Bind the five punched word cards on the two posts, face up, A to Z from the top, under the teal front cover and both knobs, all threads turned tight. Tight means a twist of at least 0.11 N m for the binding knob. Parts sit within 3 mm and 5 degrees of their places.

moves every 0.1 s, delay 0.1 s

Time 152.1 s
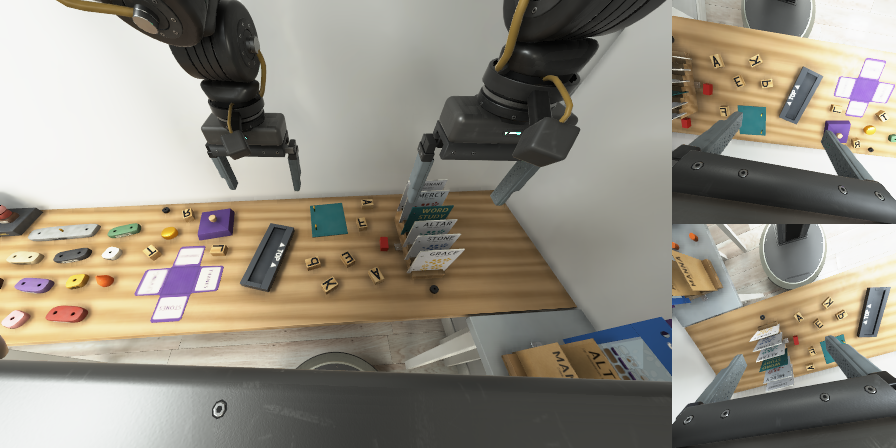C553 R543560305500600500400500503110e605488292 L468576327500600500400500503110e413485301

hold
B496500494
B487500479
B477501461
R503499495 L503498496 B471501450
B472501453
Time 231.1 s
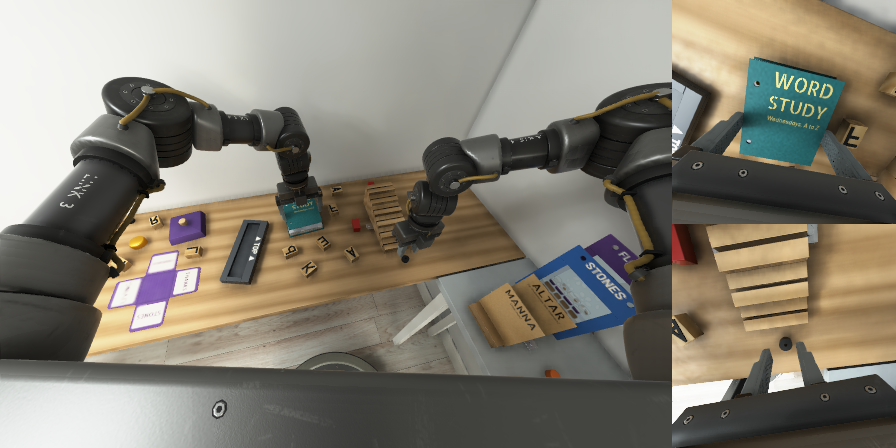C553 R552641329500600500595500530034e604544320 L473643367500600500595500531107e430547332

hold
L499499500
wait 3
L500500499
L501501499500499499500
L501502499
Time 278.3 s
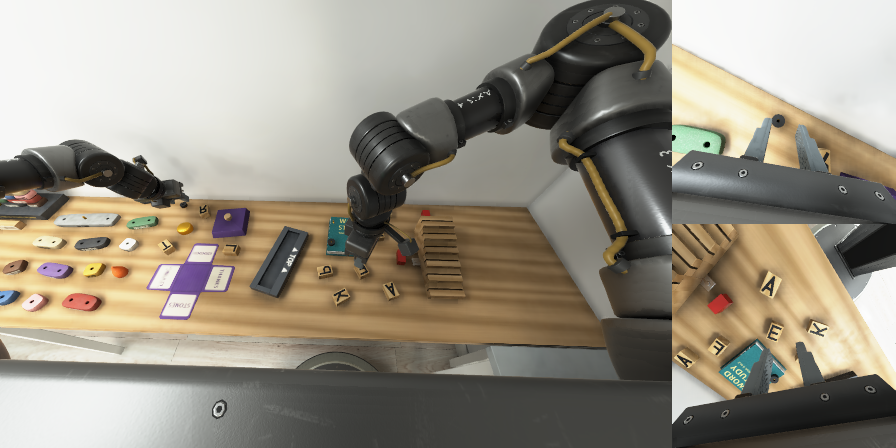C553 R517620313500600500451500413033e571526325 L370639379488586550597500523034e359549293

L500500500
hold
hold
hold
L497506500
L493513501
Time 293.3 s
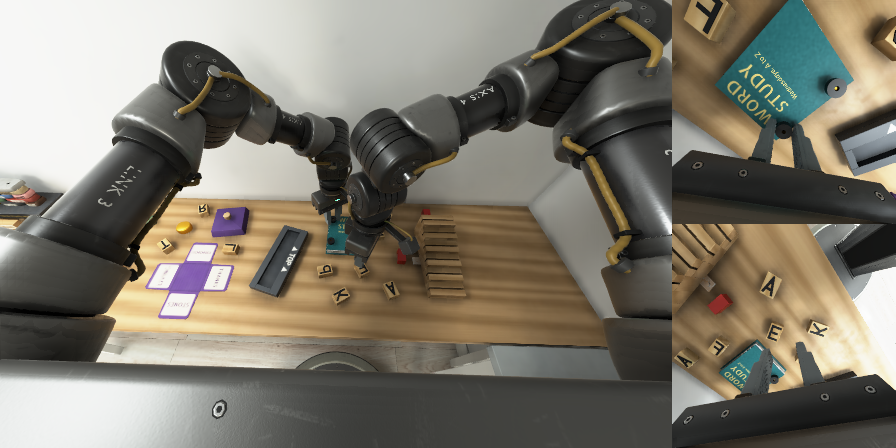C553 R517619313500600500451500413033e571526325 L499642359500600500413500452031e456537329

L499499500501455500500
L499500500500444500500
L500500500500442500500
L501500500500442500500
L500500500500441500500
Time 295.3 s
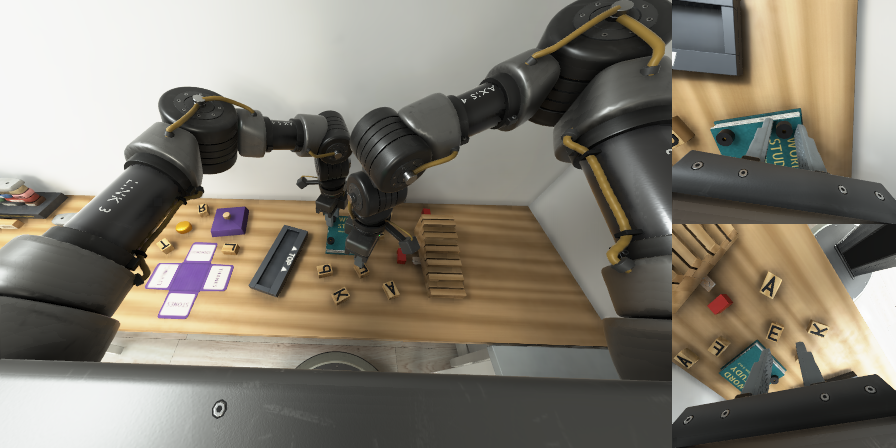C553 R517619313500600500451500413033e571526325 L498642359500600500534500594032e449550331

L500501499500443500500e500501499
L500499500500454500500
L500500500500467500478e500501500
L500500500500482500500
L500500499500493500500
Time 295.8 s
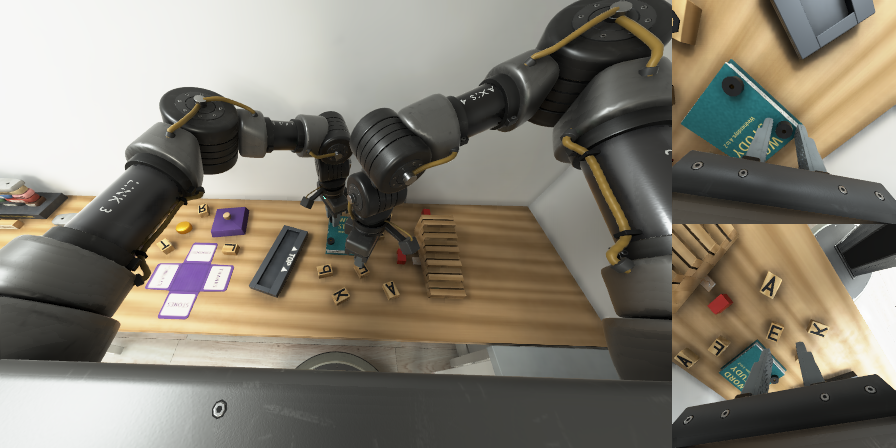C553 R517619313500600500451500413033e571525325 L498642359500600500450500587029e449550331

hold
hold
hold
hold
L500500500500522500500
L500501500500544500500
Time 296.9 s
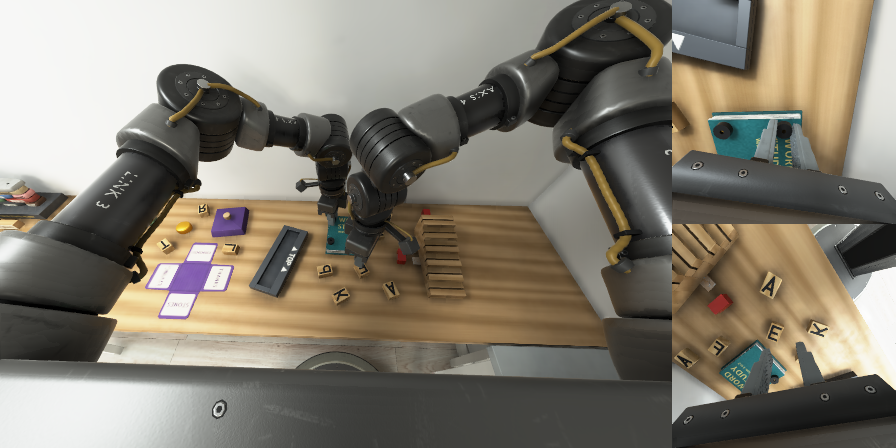C553 R517619313500600500451500413033e571525325 L498642359501600500540500591019e451543331

L500501500500556501500
L500501500500556501500e503497499
L500501500500556500500
L500501500500556500500e501501500
L500501500500556500500e501502500
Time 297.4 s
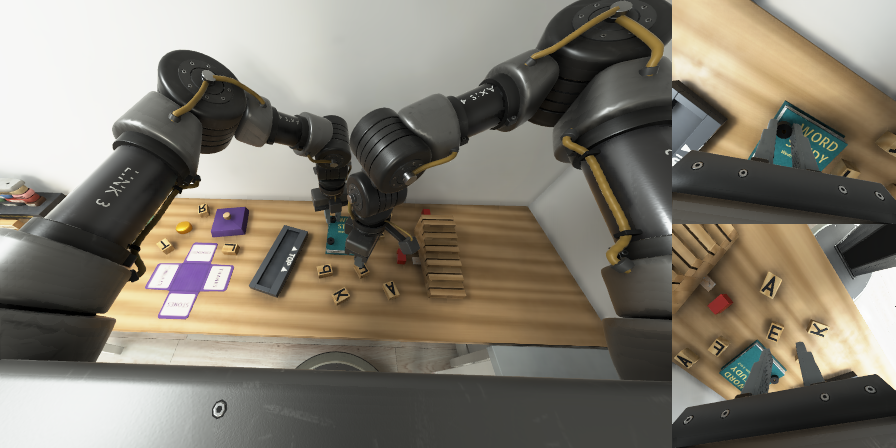C553 R517619313500600500451500413033e571525325 L499642359500600500599500515019e454539330

L500501500500555500500e498505501
L500501500500556500500e501501500
L500501500500556500500e500500500
L500501500500556500500e501500500
L500501500500555500500e500500500
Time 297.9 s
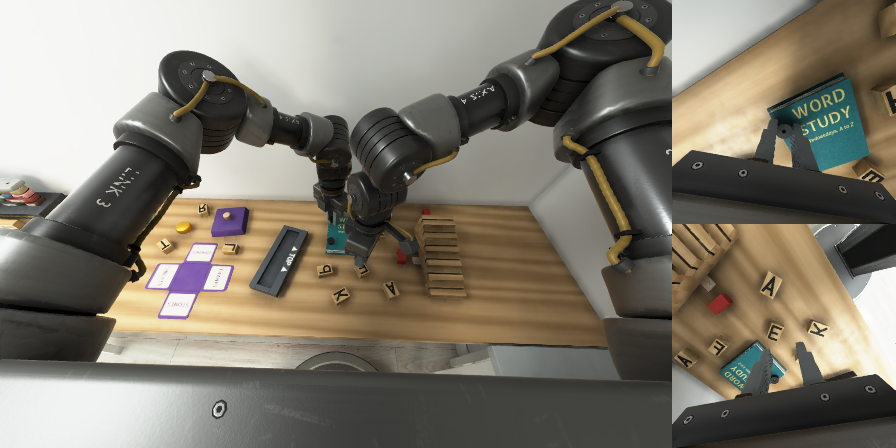C553 R517619313500600500451500413033e571525325 L499642359500600500566500425019e454539330

L500501500500555500500e500500500
L500501500500556500500e500501500
L500501500500556500500e499501500
L500501500500556500500e500501500
L500501500500556500500e500500500
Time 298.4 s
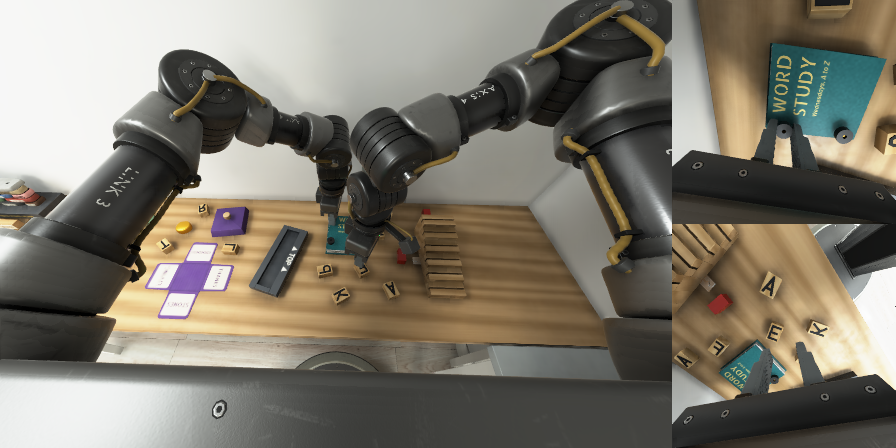C553 R517618313500600500451500413033e571525325 L499642359500600500472500404019e454539330

L500501500500555500500
L500501500500552500513
L500500500500534500500
L500500500500509500500
L500500500500478500500
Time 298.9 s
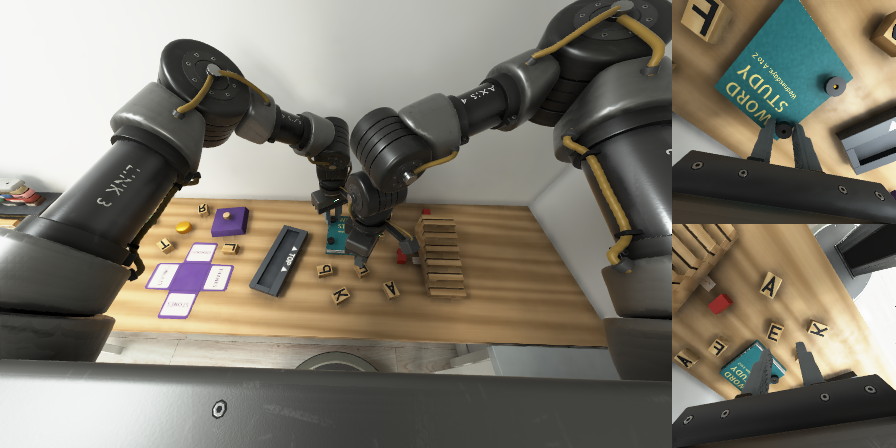C553 R517618313500600500451500413033e571525325 L498642359500600500412500452032e456536329

L500500500500455500500
L500499500500444500500
L499500500500442500500
L500500500500442500500
L500500500500442500500
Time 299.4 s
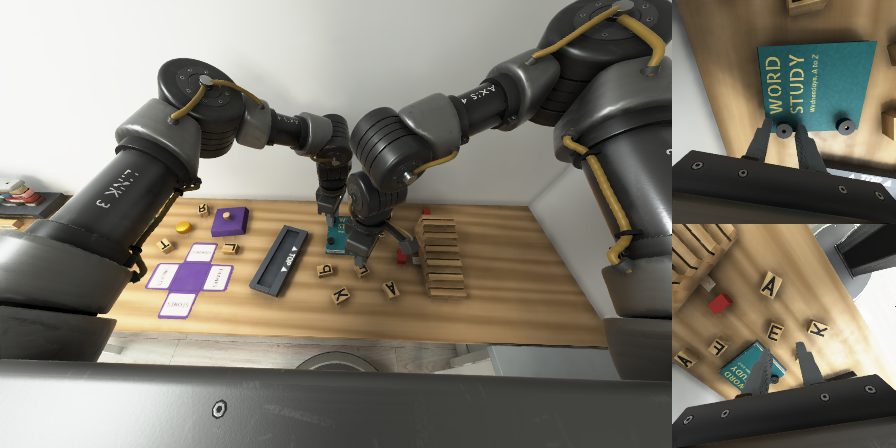C553 R517618313500600500451500413033e571525325 L498642359500600500476500403032e452542330

L500500500500442500500
L500500500500442500500
L500500500500441501500e498511502
L500500500500442501500e500506501
L500500499500442500500e499500500
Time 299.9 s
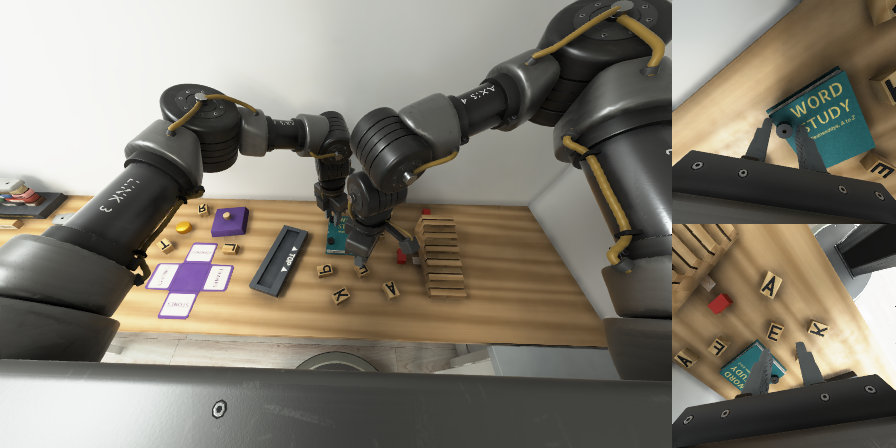C553 R517619313500600500451500413033e572525325 L499642359500600500572500431032e450549331

L500500500500442500500e499499501
L500499500500443500500e500499499
L500500500500442500500e500499500
L500500500500442500500
L500500500500442500500e499502500
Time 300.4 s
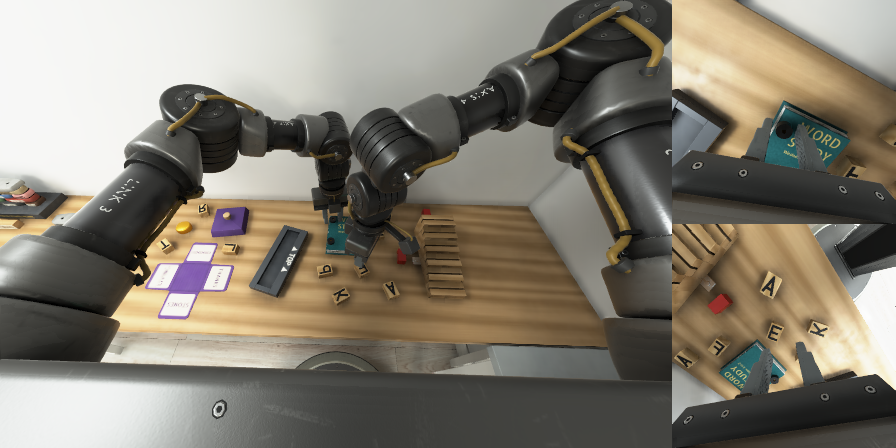C553 R517619313500600500451500413033e571526325 L498642359500600500596500528032e449549331

L500500500500442500500e501496500
L500499500500442500500
L501500499500442500500e500501500
L500501499500442500500e500500500
L500500500500442500500e501497500
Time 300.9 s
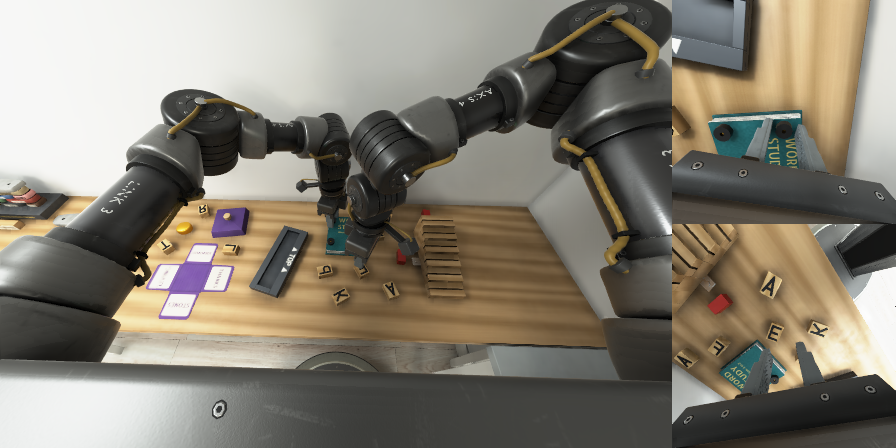C553 R517619313500600500451500413033e571526325 L499643359500600500524500597032e449551331

L500499500499444500500e501499500
L500499500499454500500
L500500500500466500478e500500500
L500500500500482500500
L500500500500493500500
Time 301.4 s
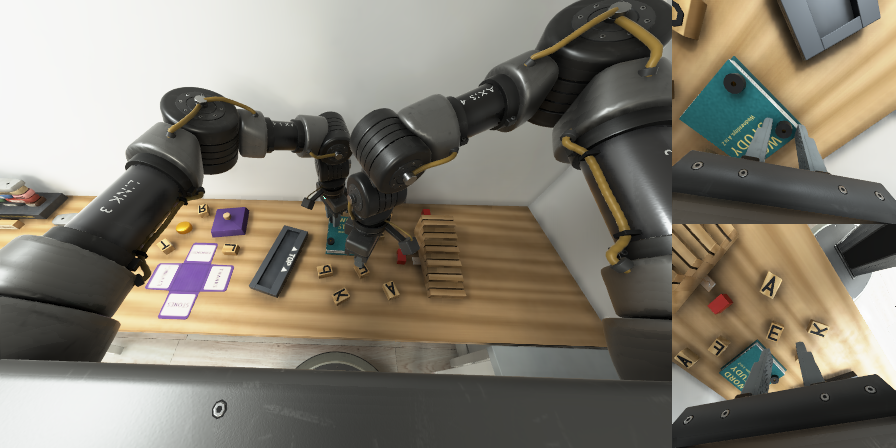C553 R517619313500600500451500413033e571526325 L499642359500600500447500585030e449550331

hold
hold
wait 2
L500500500500522500500
L500501500500545500500
L500501500500555500500
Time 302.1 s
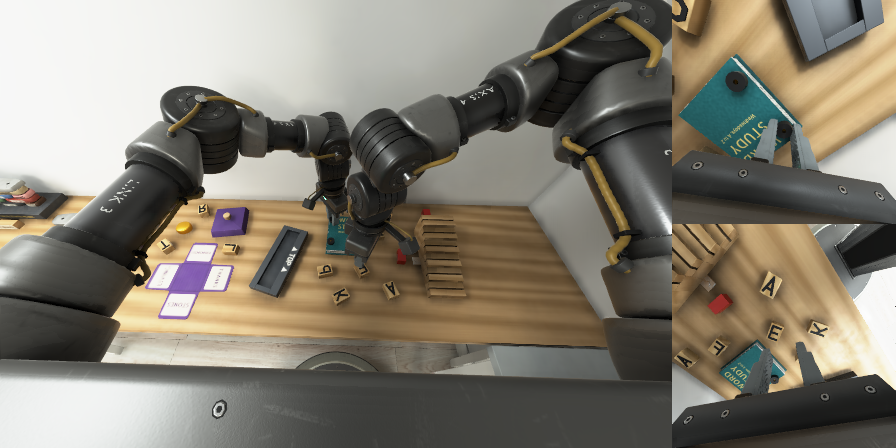C553 R517619313500600500451500413033e571526325 L499642359500600500453500588019e449549331

L500501500500555500500e507485498
L500501500500555500500
L500501500500556500500
L500501500500556500500
L500501500500556500500e505492498
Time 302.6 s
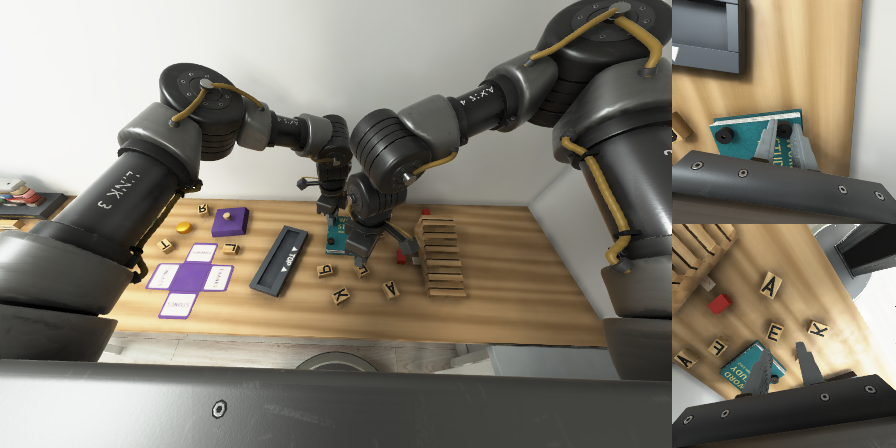C553 R517619313500600500451500413033e571526325 L499642359500600500549500587019e452542331

L500501500500556500500e502496499
L500501500500556500500e500500500
L500501500500556500500e500500500
L500501500500556500500e500501500
L500501500500556500500e497503501
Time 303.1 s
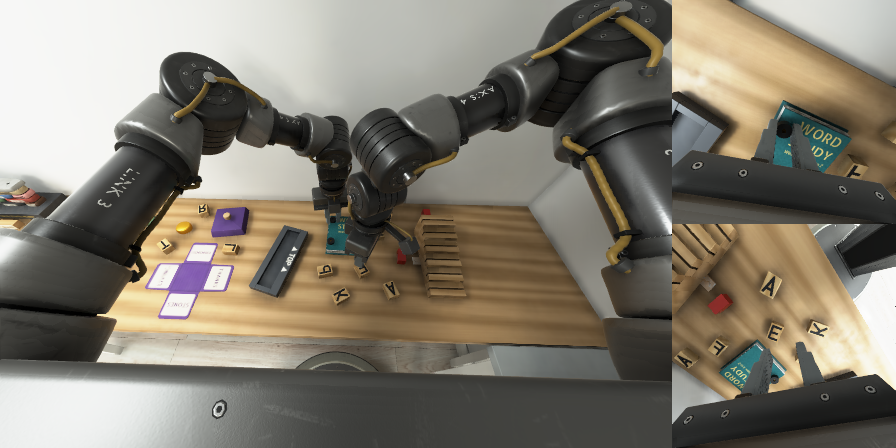C553 R517619313500600500451500413033e571525325 L499642359500600500600500505019e454540330

L500501500500555500500e497503501
L500501500500556500500e500500500
L500501500500555500500e500500500
L500501500500556500500e500500500
L500501500500556500500e500500500
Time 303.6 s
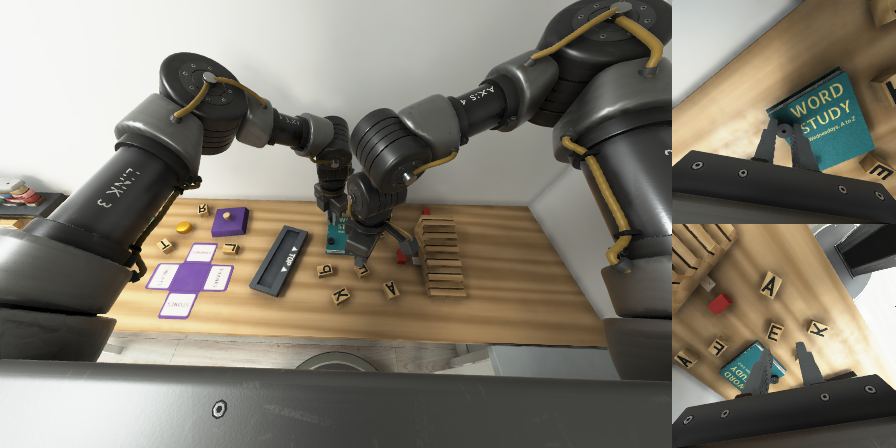C553 R517619313500600500451500413033e571526325 L498642359500600500559500419019e454540330

L500501500500556500500e500501500
L500501500500556500500e501501500
L500501500500556500500e501501500
L500501500500556500500e501501500
L500501500500555500500
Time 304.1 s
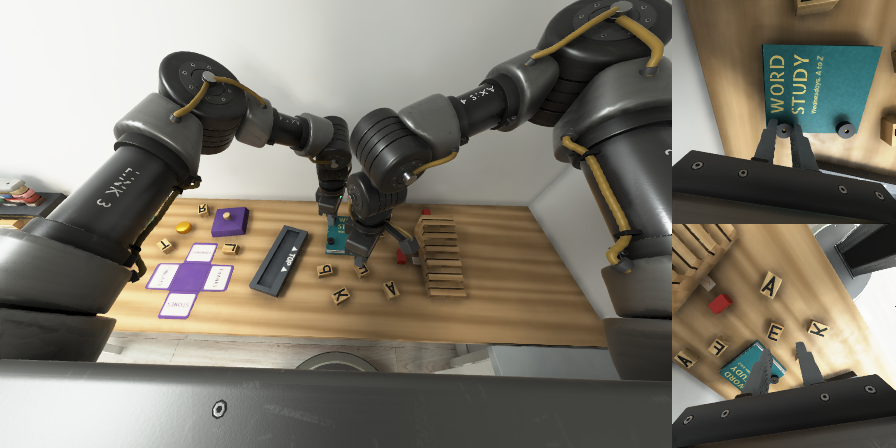C553 R517619313500600500451500413033e571525325 L498642359500600500462500407019e454540330

L500501500500552500513
L500500500500534500500
L500500499500509500500
L500500500500478500500
L500500500500455500500
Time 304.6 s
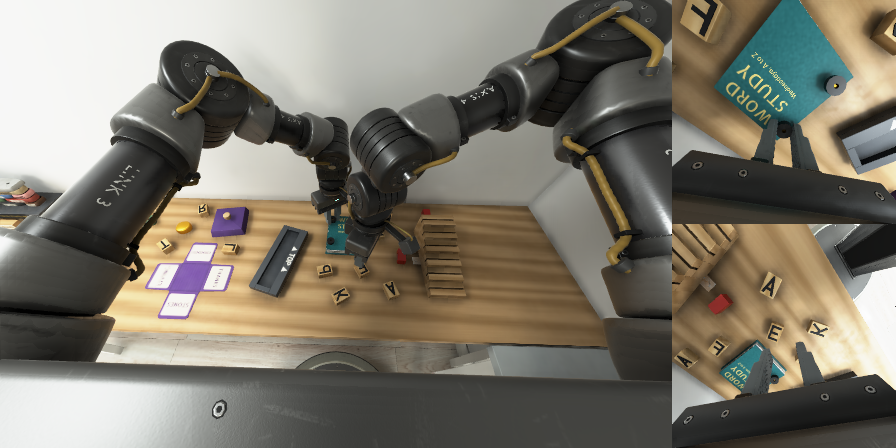C553 R517619313500600500451500413033e571525325 L498642359500600500413500451019e455537329

L500500500500444500500
L500500500500442500500
L500500500500441500500
L500500500500442500500
L500500500500442500500
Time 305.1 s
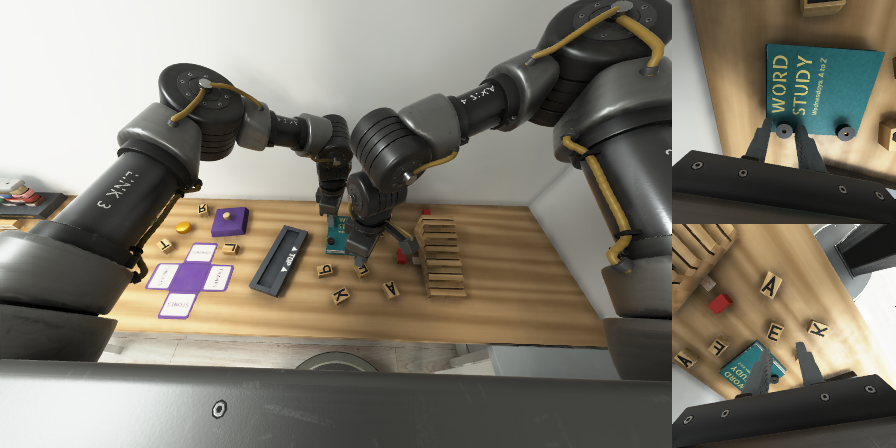C553 R517619313500600500451500413033e571525325 L498642359500600500487500401032e451544331

L500500500500441500500
L500500500500443500500e497509501
L500500500500443500500
L500499499500442500500e499500500
L500500499500441500500e500497500
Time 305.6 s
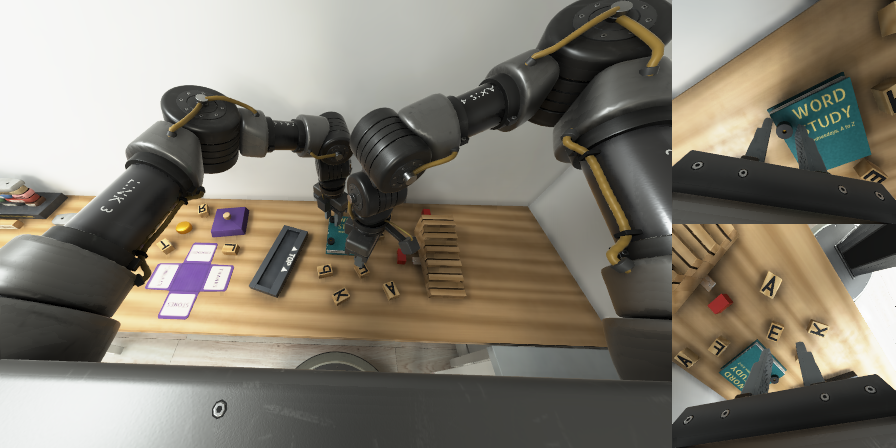C553 R517619313500600500451500413033e571525325 L499642359500600500579500438032e449550331

L500500500500442500500e500499500
L501500500500442500500e500500501
L500500500500442500500e500499500
L500500500500441500500e500500500
L500499500500442500500e500499500
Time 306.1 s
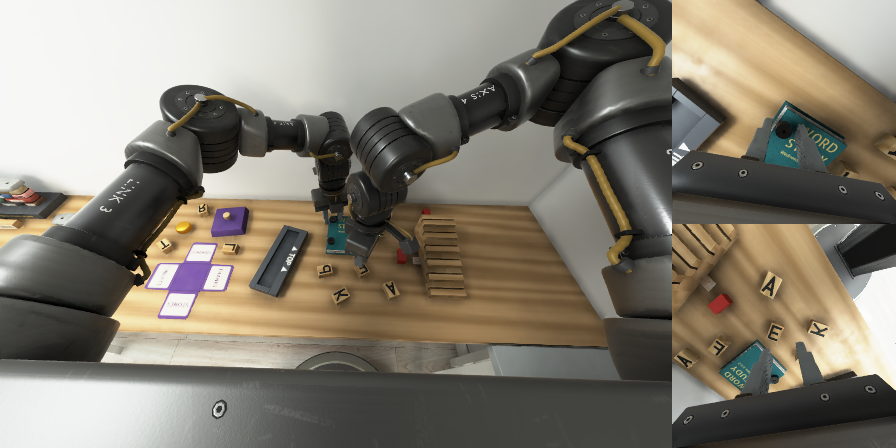C553 R517618313500600500451500413033e572525325 L499642359500600500593500538032e449549331

L500500500500442500500e500501499
L500501499500442500500e500501500
L500500500500442500500e500500500
L500500500500442500500e500500501
L500500499499444500500e501500499
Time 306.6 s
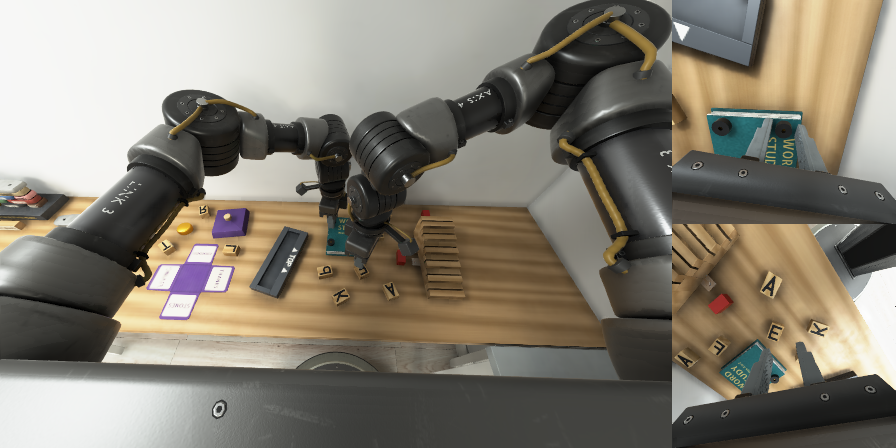C553 R517620313500600500451500413033e571526325 L499643359500600500514499599032e449551331

L500498500500454500500
L500500500500467500478e500500501
L500500500500481500500
L500500500500493500500
L500500500500498500500
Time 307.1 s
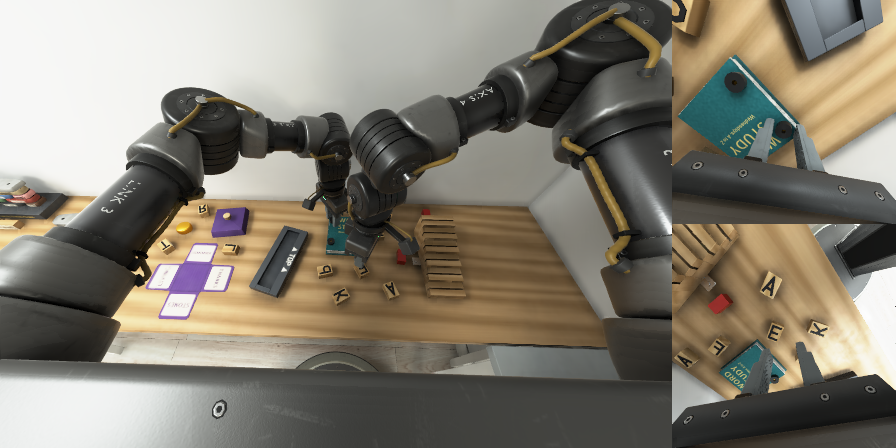C553 R517619313500600500451500413033e571526325 L499643359500600500446500584022e449550331

hold
hold
hold
hold
L500501500500522500500
L500501499500544500500
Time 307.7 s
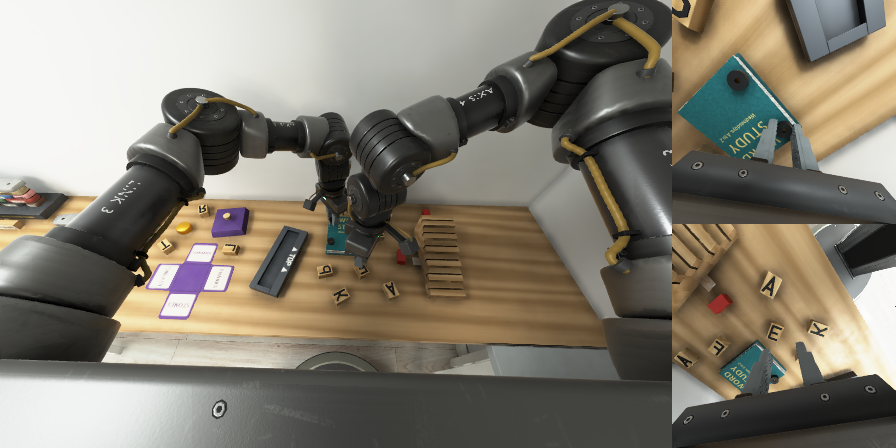C553 R517619313500600500451500413033e571526325 L499642359500600500446500584020e449550331

L500501499500555500500
L500501500500555500500e506484498
L500501500500555500500
L500501500500555500500
L500502500500554500500
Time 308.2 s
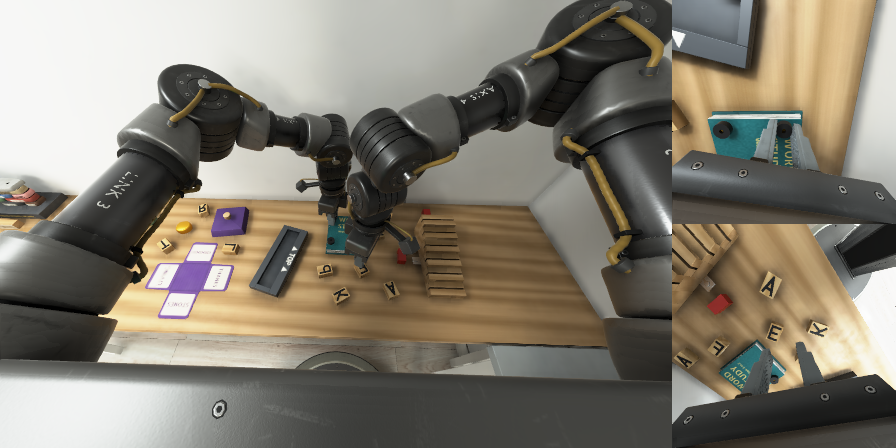C553 R517619313500600500451500413033e571525325 L499642359500600500539500592020e451543331

L500502500500555500500e506492498
L500502500500556500500e504497499
L500503500500554500500e502502500
L500503500500554500500e499504501
L500504500500555500500e501502500
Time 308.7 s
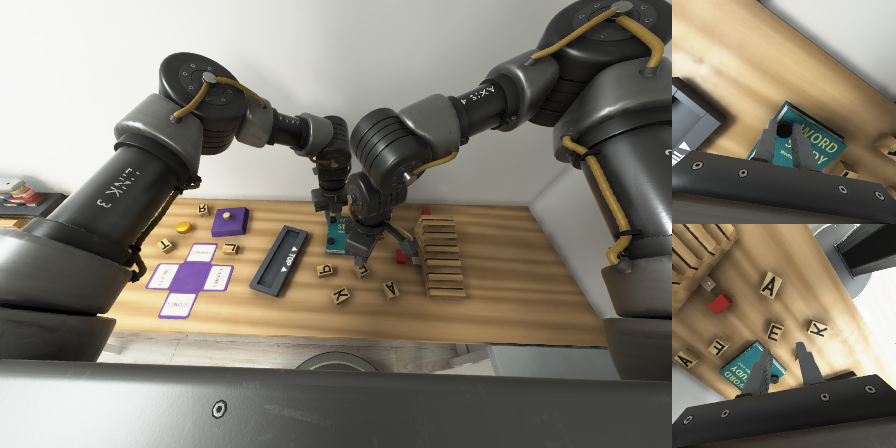C553 R517619313500600500451500413033e571525325 L499642359500600500598500519020e454540330

L500504500500556500500e501502500
L500504500500555500500e500502500
L500504500500554500500e498505501
L500505500500555500500e498505501
L500505500500555500500e501501500
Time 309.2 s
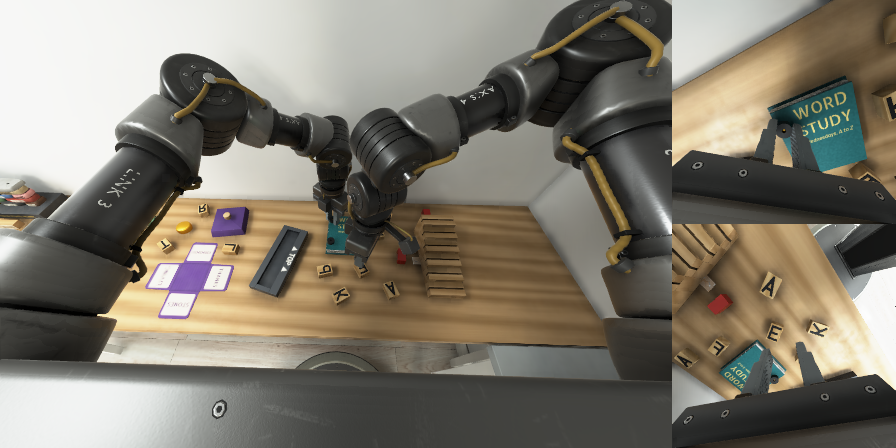C553 R517619313500600500451500413033e571526325 L498642359500600500570500428020e454540330

L500505500500555500500e501502500
L500505500500554500500e501502500
L500505500500552500500e501502500
L500505500500542500500e498505501
L500505500500529500500e498506501
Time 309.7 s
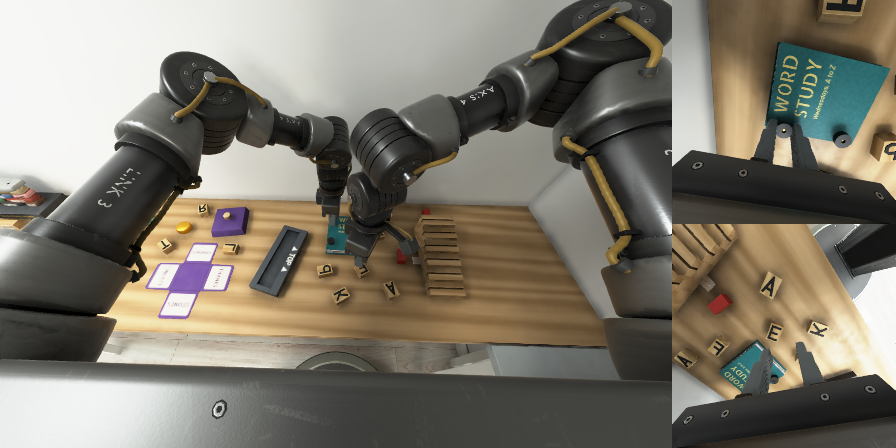C553 R517619313500600500451500413033e571526325 L499642359500600500483500402020e454540330

L500505500500515500500e498505501
L500505500500506500500
hold
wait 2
L500502500
L500500500500500500514
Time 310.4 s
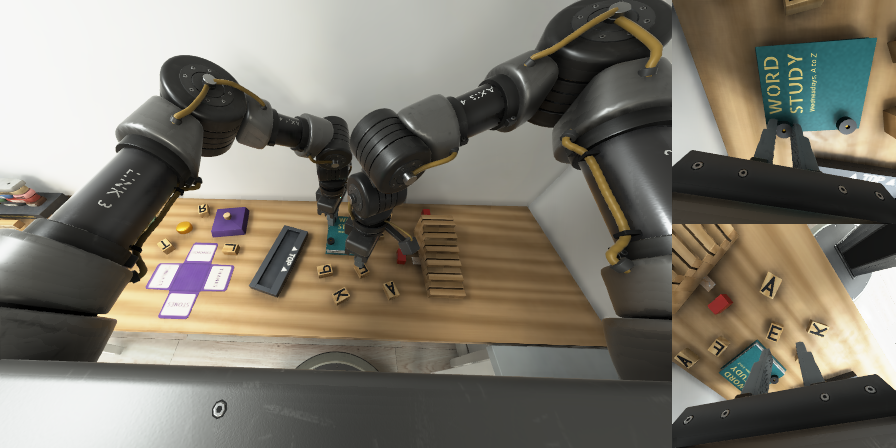C553 R517619313500600500451500413033e571526325 L499642359500600500464500407020e453541330

hold
hold
hold
L500497500
L500486500
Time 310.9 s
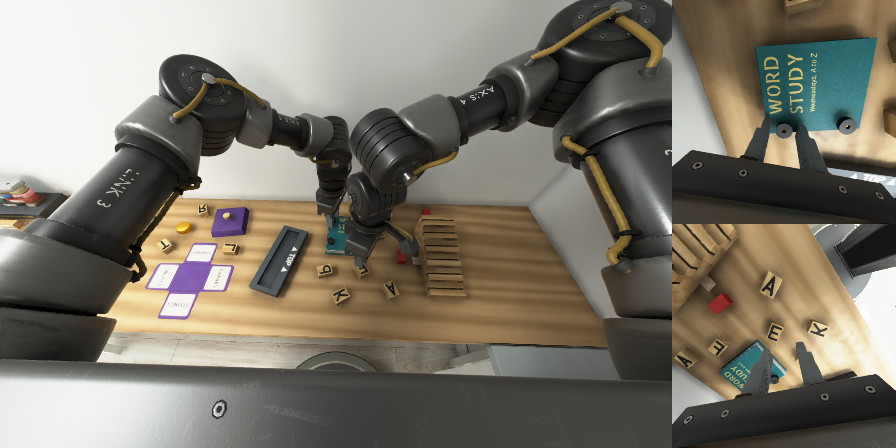C553 R517619313500600500451500413033e571526325 L499642359500600500464500407034e453541330

L499472499
L494462494
L487460487
L479463480
L475468477
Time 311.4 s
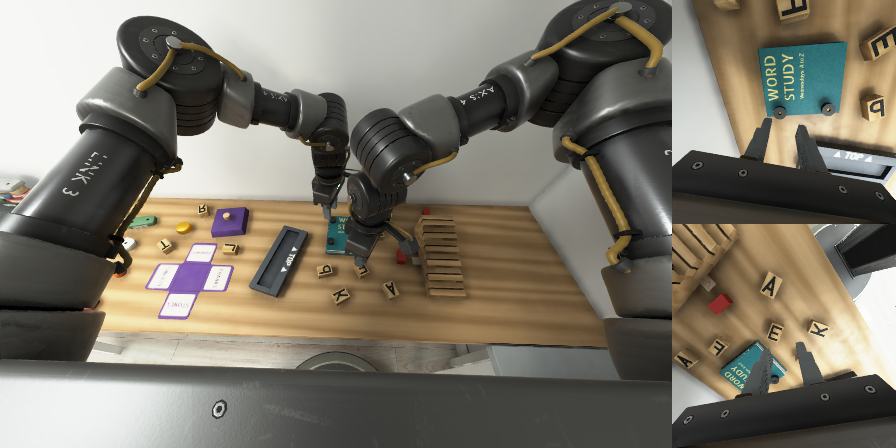C553 R517619313500600500451500413033e571526325 L496628356500600501464501407034e448530329

L476474478
L481480482
L489489489
hold
L500500499
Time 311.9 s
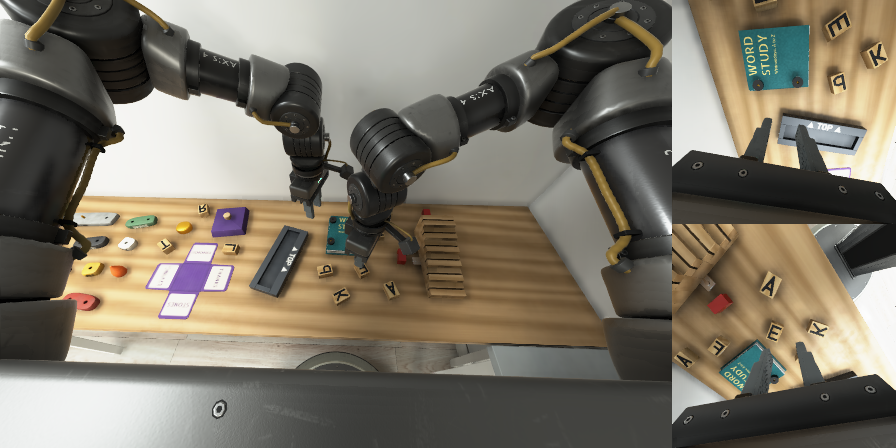C553 R517619313500600500451500413033e572526325 L486616347500600501464501407034e434519326

hold
hold
hold
hold
hold
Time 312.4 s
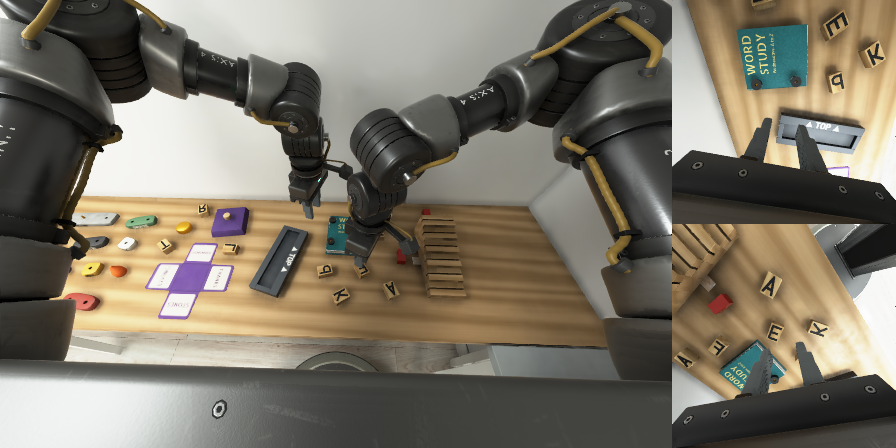C553 R517619313500600500451500413033e571526325 L486616347500600500464500407034e434519326

hold
hold
hold
hold
hold
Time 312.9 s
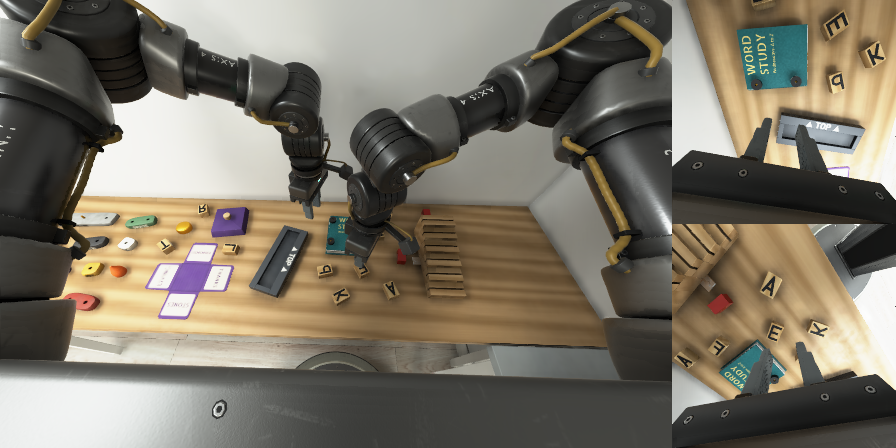C553 R517619313500600500451500413033e571526325 L486616347500600500464500407034e434519326

hold
